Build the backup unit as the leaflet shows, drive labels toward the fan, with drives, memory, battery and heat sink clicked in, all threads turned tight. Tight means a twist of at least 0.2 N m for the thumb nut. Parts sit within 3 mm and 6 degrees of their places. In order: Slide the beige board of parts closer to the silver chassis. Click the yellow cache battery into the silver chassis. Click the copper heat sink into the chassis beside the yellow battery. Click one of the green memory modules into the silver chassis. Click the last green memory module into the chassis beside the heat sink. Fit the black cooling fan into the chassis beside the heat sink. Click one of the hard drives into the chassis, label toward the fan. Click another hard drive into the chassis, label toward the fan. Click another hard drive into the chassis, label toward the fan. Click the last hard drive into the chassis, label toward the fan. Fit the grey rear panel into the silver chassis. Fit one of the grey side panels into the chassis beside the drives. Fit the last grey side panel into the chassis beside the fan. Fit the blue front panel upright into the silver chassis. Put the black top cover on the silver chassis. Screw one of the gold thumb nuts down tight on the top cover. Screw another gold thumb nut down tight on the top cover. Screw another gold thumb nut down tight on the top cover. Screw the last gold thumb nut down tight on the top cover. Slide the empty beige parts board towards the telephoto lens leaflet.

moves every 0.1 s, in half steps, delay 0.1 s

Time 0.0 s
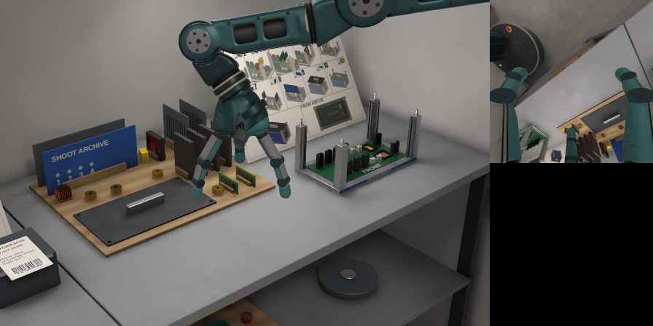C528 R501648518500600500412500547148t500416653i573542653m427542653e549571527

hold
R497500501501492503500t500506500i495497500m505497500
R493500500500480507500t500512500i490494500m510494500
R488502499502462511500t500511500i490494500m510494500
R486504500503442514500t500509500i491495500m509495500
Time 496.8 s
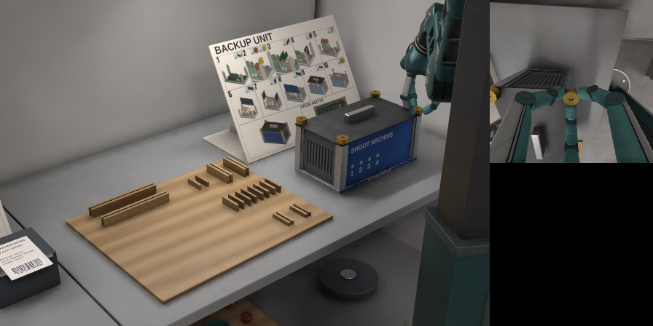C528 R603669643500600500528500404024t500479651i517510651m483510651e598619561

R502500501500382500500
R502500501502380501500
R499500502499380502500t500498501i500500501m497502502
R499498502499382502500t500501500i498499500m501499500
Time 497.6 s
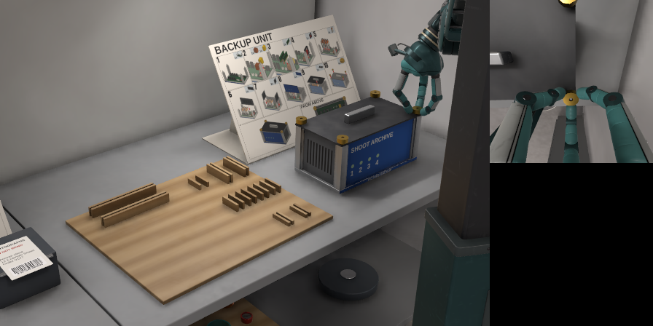C528 R603669643500600500599500516021t500481651i516509651m484509651e606603582

R498498499500500500500
R498498499500504500500t500517492i478487486m521488487
R498498499500528500500t500524486i470483477m529483478
R500498500500556500500t500525486i469482476m530483477
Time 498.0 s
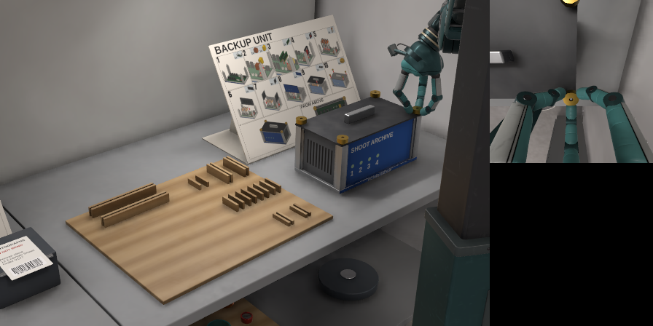C528 R603669643500600500599500515020t500481651i515509651m484509651e606603582

R498498499500572500500t500525485m531482476
R498498499501576498500
R498498499501576498500
R500498500500570500500
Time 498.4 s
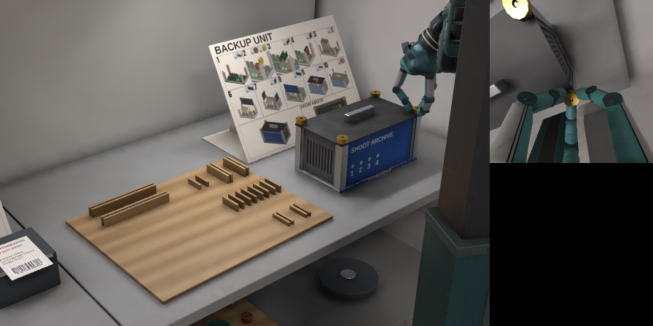C528 R603669643500600499594500467019t500482651i515509651m485509650e605610575

R500498500502548501500
hold
hold
hold
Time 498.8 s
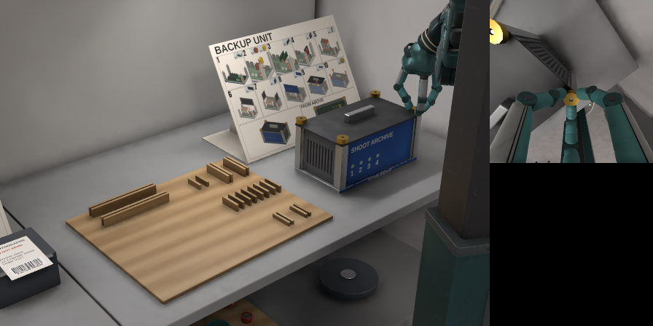C528 R603669643500600500583500444019t500482650i515509651m485509650e603614569

Rt500512494i483490490m517490490
Rt500499500i499500500m501500500
Ri501500500m499500500
Rt500499500i501500500m499501500
Rt500499499i501501499m499501499
hold
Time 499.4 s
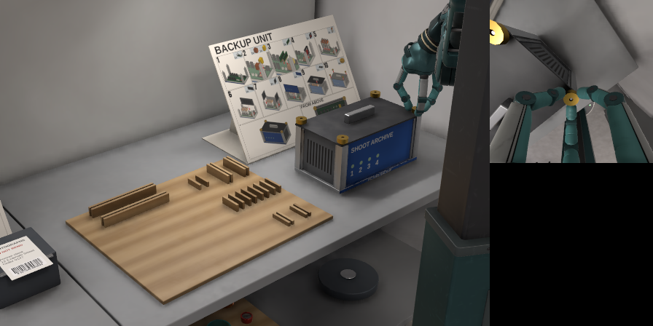C528 R603669643500600500582500443024t500480651i517510651m482510651e603614569

Rt500499500
hold
R498492499t500493501i507504501m495503501
R500478500t500486501i512507501m489507501
R496462495t500481501i517510501m484509501
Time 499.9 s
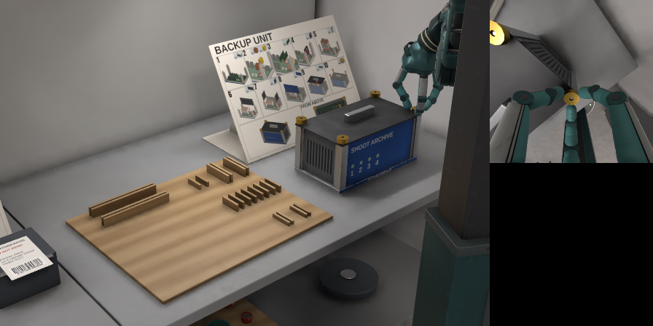C528 R603667643500600500582500443037t500472651i523513651m477513651e603614569

R488452489498498499500t500480501i518510501m482510501
R468452476498492499500t500481501i518510501m482510501
R448458459498486499500t500481500i517510500m482510500
R430468442498482499500t500482500i517510500m483510500
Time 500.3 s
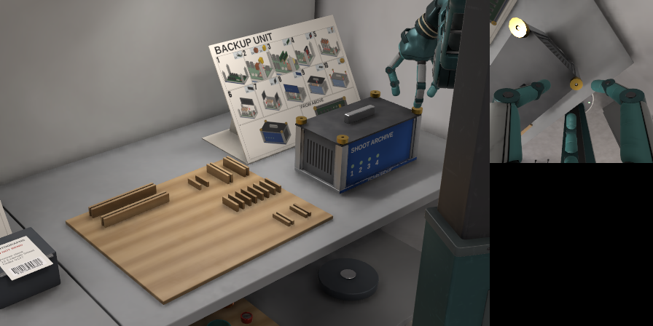C528 R599658640500600500584500446080t500451653i541524653m459524653e602615568

R420480433497480501500t500484500i515509500m484509500
R415490427497480501500
R415498427497480501500
R416502425497482501500
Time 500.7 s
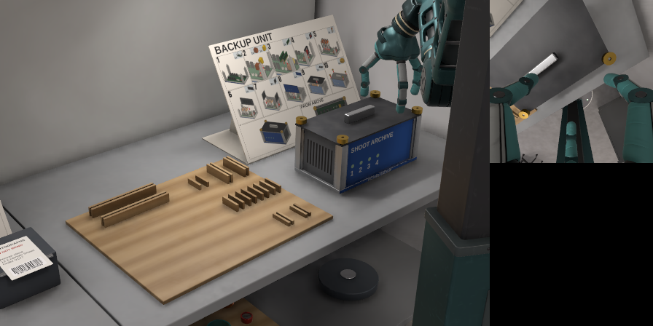C528 R581655624501600499591499459119t500432653i558534653m441534653e594621556

R417506423497482501500
R418508422498482499500
R419510420497482501500
R420510418499484502500
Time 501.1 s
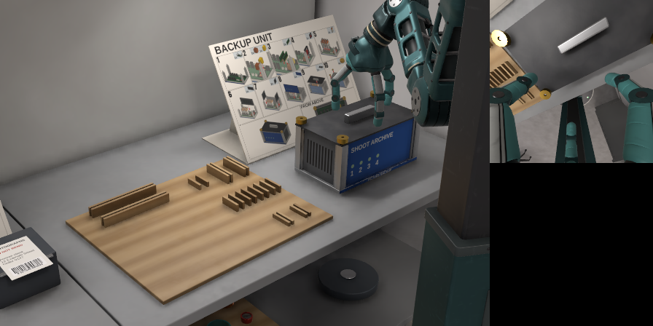C528 R564656608502600498596498471120t500432653i559534653m441534653e589625545

R423512418499486502500
R427516416497484501500
R428518414497484501500
R431518414497486501500
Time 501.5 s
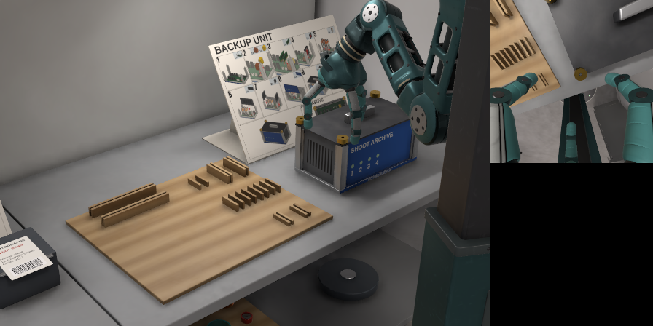C528 R551659593502600498598497481120t500432653i559534653m441534653e588627536

R433518410499486502500
R437520408499484502500
R438522406499484502500
R441524406497486501500
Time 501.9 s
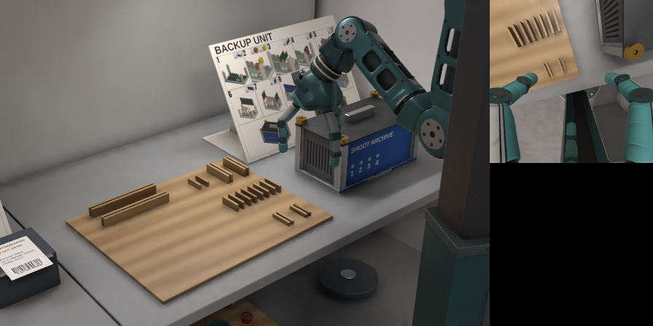C528 R537662574503600498600497491120t500432653i559534653m441534653e590628526

R447528405497486501500
R449532404497486501500
R452536404498484503500
R457542404498484503500
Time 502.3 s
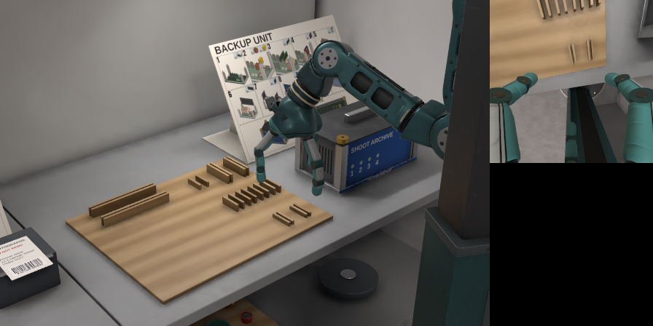C528 R526668555504600497600496501120t500432653i559534653m441534653e594628522

R459548404497484501500
R464556412497486501500
R470564421497486501500
R479570439498490503500
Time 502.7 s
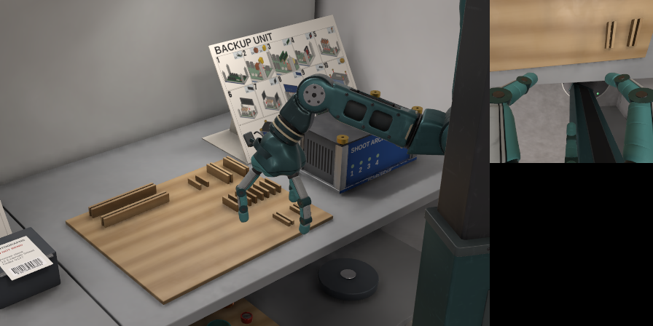C528 R518679536504600497599496512120t500432653i559534653m441534653e596628522

R485568458498492503500
R493556478
R496540492
R498524499
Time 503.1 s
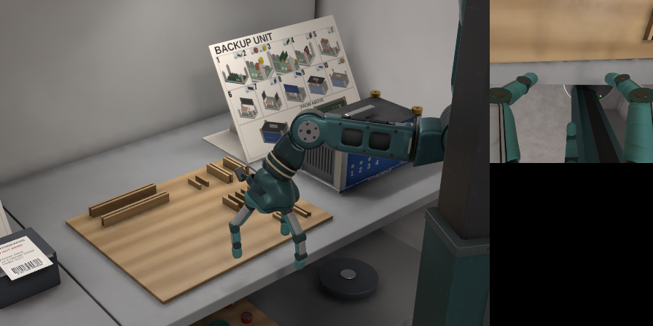C528 R516691528504600496598497517120t500432653i559534653m441534653e596628522

R500510500500500500500
hold
R500500500
hold
R499506502
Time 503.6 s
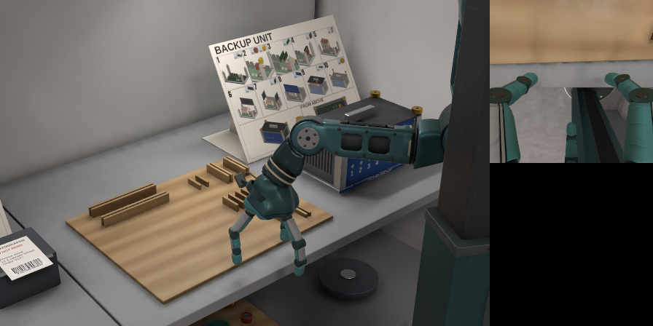C528 R516693528504600496598497517120t500432653i559534653m441534653e596628522

R499514502
R501522503
R501526503
R497522505
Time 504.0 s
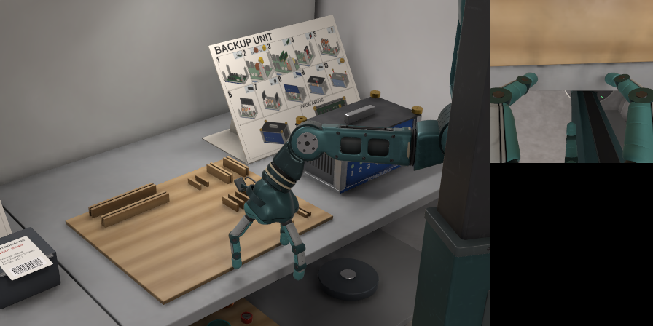C528 R516697528504600496598497517120t500432653i559534653m441534653e595628522

R490514510
R487506515
R486502517
R484500520
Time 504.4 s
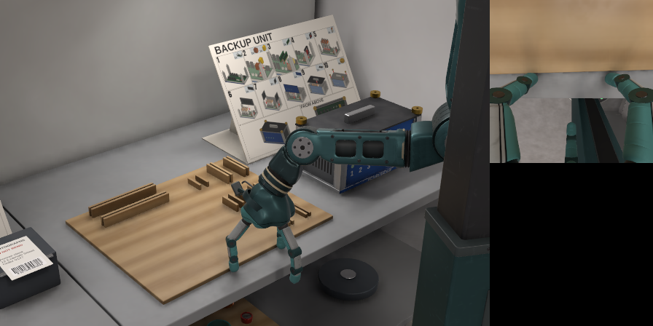C528 R514699530504600496598497517119t500432653i559534653m441534653e593628523

R480500522
R475500529
R471500536t500498500
R464500541
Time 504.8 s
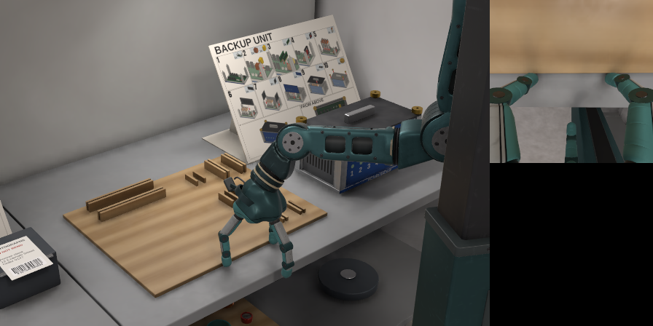C528 R510699535504600496598497518119t500433653i559534653m441534653e588628524

R459500545
R458500547t500499499
R459500545t500499499i502501500
R461500546
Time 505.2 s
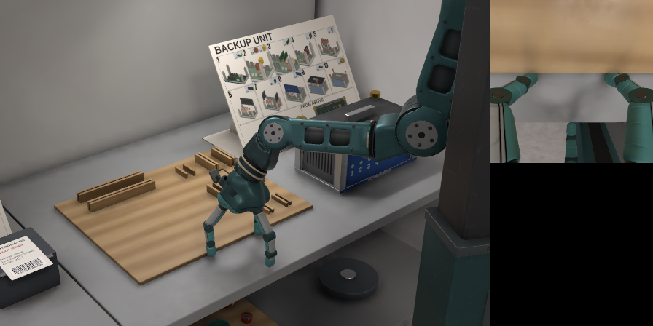C528 R502699544504600496598497517119t500432652i558533653m441534653e579627527

R460500548
R458500547i502501499
R459500545
R461500543i502501499
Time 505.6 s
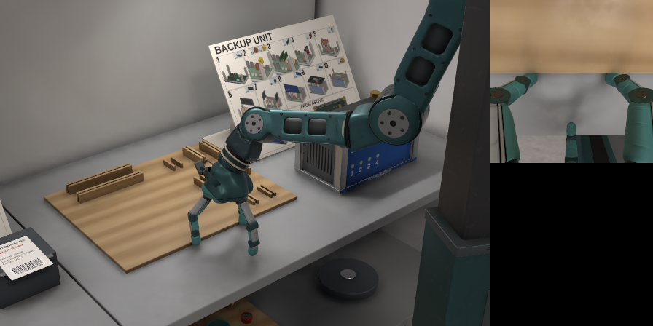C528 R494699553504600496598497517120t500432652i558534653m441534653e569624533

R462500544
R464500541
R469500534i502501500
R476500527i502501500
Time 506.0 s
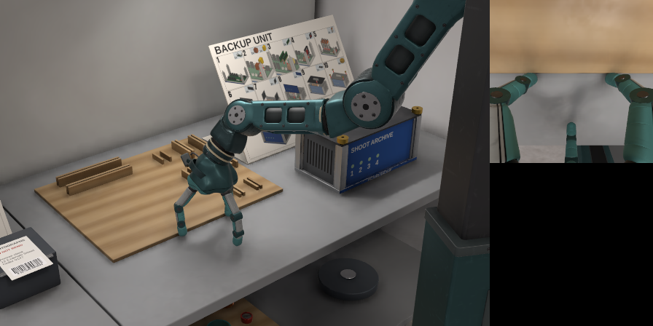C528 R486699561504600496598497517120t500432652i559534652m441534653e559620539

R481500521t500499501
R488500514i502501500
hold
hold
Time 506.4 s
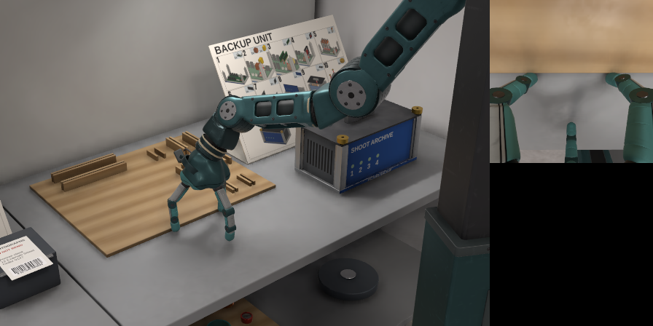C528 R483699565504600496598497517120t500432653i559534652m441534653e553616543

hold
R508494491
R515488481
R526474469i500500499
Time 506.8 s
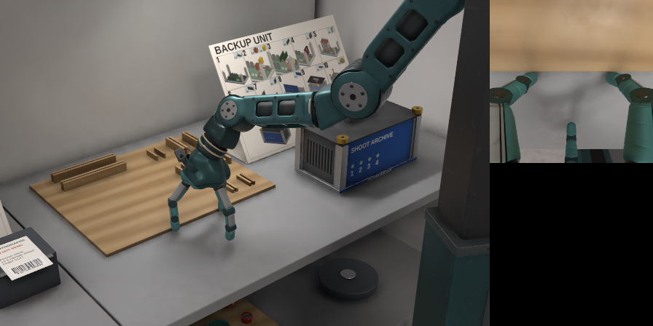C528 R484698564503600496598497517121t500431653i560535652m441534653e554617542

R532456461i499499500
R536438459t500501499
R534428461
R529422464
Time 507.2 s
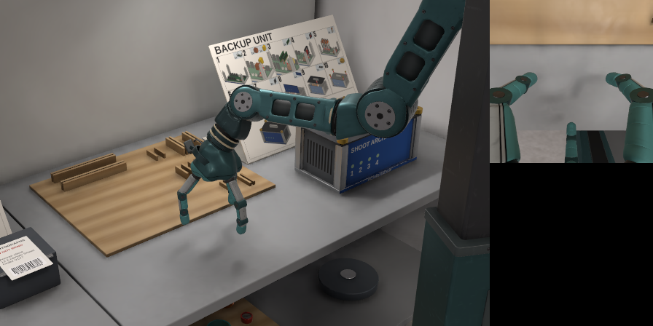C528 R491687556503600496598498517120t500432652i560534652m441534653e567624534

R524424468
R519434476498500499500
R514446483
R510460490
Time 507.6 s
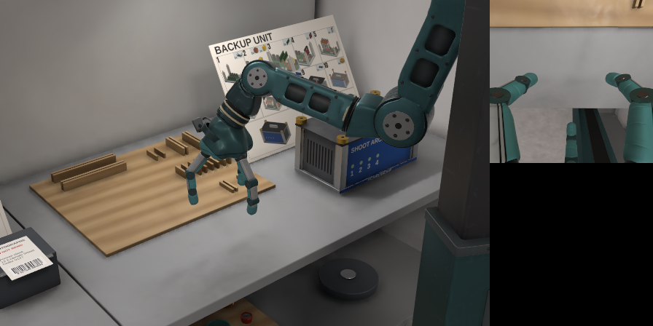C528 R495674551503600496598498517120t500432652i559534652m441534653e571625532

R506474492
R503488495
hold
hold
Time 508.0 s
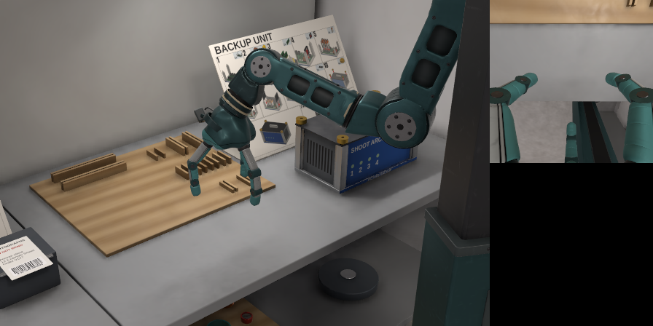C528 R496669549503600496598498517120t500432652i559534652m441534653e572625531

hold
hold
hold
hold
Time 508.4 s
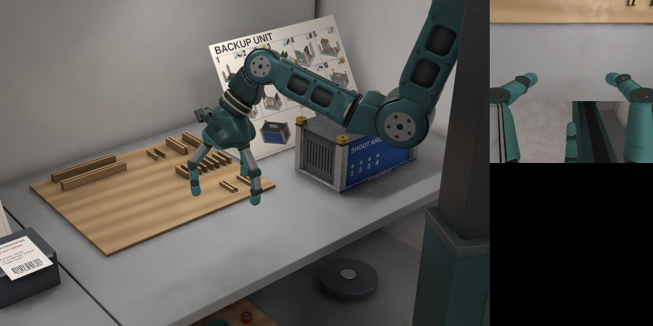C528 R496669549503600496598497517120t500432652i559534652m441534653e571625531

hold
hold
hold
hold
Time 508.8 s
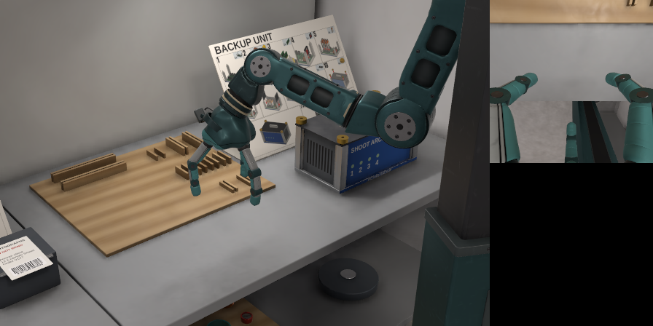C528 R496669549503600496598497517120t500432652i559534652m441534653e571625531

done
